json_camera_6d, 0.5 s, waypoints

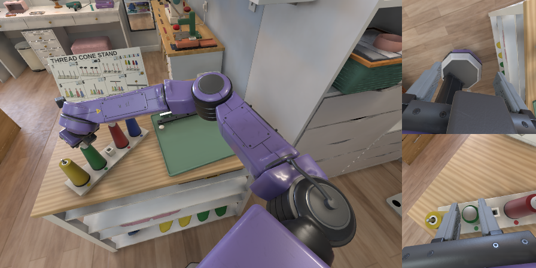R -415 19 616, -53 30 79, 50 -64 58, 33. L -459 266 314, 0 67 74, 23 -72 66, 94. Base. Camera 640, 0 -67 -74
{"right": {"position": [-0.415, 0.019, 0.616], "rotation": [-0.679, -0.709, -0.190, 0.503, -0.638, 0.583], "gripper": 0.033}, "left": {"position": [-0.459, 0.266, 0.314], "rotation": [-0.972, -0.176, 0.155, 0.234, -0.718, 0.655], "gripper": 0.094}, "base": [0.000, 0.000, 0.000]}

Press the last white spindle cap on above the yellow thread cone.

{"right": {"position": [-0.372, -0.004, 0.616], "rotation": [-0.683, -0.705, -0.190, 0.499, -0.641, 0.583], "gripper": 0.033}, "left": {"position": [-0.459, 0.266, 0.315], "rotation": [-0.972, -0.175, 0.155, 0.234, -0.718, 0.655], "gripper": 0.094}, "base": [0.000, 0.000, 0.000]}
